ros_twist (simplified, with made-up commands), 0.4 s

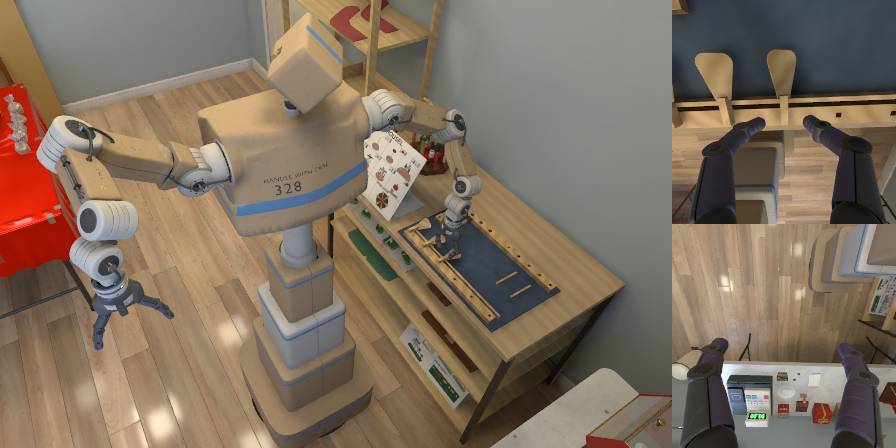R 287 -521 525, 0 0 -100, 0 100 0, 126, tips 0 -74 146, 0 74 147. L 181 506 87, 0 0 -100, 100 1 0, 44, tips 0 30 146, 0 -30 147. Base. Camera 968 -446 1417, -59 36 -72, 51 86 2

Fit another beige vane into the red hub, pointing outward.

right_twist: {linear: {x: 0.000, y: 0.000, z: 0.000}, angular: {x: 0.00, y: 0.00, z: 0.00}}
right_gripper: {position: 0.126}
right_thumb: {thumb_x: 0.000, thumb_y: 0.000, thumb_z: 0.000}
right_index: {index_x: 0.000, index_y: 0.000, index_z: 0.000}
left_twist: {linear: {x: -0.001, y: -0.001, z: -0.026}, angular: {x: 0.00, y: 0.00, z: 0.00}}
left_gripper: {position: 0.033}
left_thumb: {thumb_x: 0.000, thumb_y: -0.013, thumb_z: 0.000}
left_index: {index_x: 0.000, index_y: 0.013, index_z: 0.000}
cmd_vel: {linear: {x: 0.000, y: 0.000}, angular: {z: 0.000}}
